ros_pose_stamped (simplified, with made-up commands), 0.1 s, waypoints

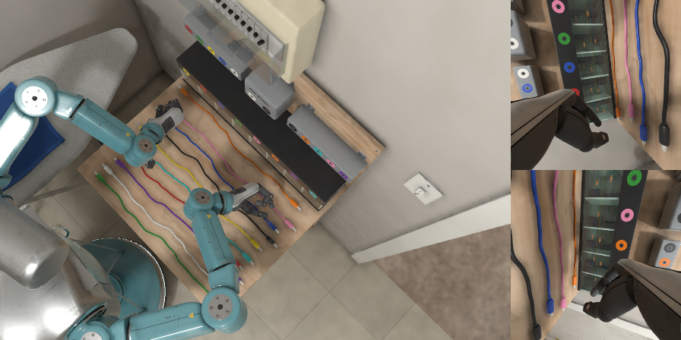R 620 -286 91, 17 -77 -62, 98 19 3, 6, tips 15 31 124, 15 62 125, 6 44 74. L 628 145 92, 29 73 -62, -94 35 -3, 6, tips 15 -31 124, 15 -62 125, 6 -44 74. Base. Camera 435 -420 1486, 17 17 -97, 71 -71 0
right_pose: {position: {x: 0.6200, y: -0.2856, z: 0.0911}, orientation: {x: 0.578, y: 0.689, z: -0.269, w: 0.346}}
right_gripper: {position: 0.0064}
right_thumb: {thumb_x: 0.0152, thumb_y: 0.0314, thumb_z: 0.1244}
right_index: {index_x: 0.0154, index_y: 0.0617, index_z: 0.1255}
right_middle: {middle_x: 0.0063, middle_y: 0.0438, middle_z: 0.0743}
left_pose: {position: {x: 0.6283, y: 0.1450, z: 0.0919}, orientation: {x: -0.520, y: 0.733, z: 0.237, w: 0.368}}
left_gripper: {position: 0.0063}
left_thumb: {thumb_x: 0.0152, thumb_y: -0.0313, thumb_z: 0.1244}
left_index: {index_x: 0.0154, index_y: -0.0617, index_z: 0.1255}
left_middle: {middle_x: 0.0063, middle_y: -0.0437, middle_z: 0.0743}
base: {forward: 0.0000, left: 0.0000, turn_left: 0.000}

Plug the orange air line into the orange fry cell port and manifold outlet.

right_pose: {position: {x: 0.6557, y: -0.2855, z: 0.0620}, orientation: {x: 0.575, y: 0.691, z: -0.264, w: 0.349}}
right_gripper: {position: 0.0066}
right_thumb: {thumb_x: 0.0147, thumb_y: 0.0308, thumb_z: 0.1241}
right_index: {index_x: 0.0148, index_y: 0.0623, index_z: 0.1253}
right_middle: {middle_x: 0.0062, middle_y: 0.0436, middle_z: 0.0736}
left_pose: {position: {x: 0.6641, y: 0.1434, z: 0.0629}, orientation: {x: -0.515, y: 0.737, z: 0.232, w: 0.372}}
left_gripper: {position: 0.0065}
left_thumb: {thumb_x: 0.0147, thumb_y: -0.0308, thumb_z: 0.1241}
left_index: {index_x: 0.0148, index_y: -0.0622, index_z: 0.1253}
left_middle: {middle_x: 0.0063, middle_y: -0.0435, middle_z: 0.0735}
base: {forward: 0.0003, left: 0.0004, turn_left: 0.000}
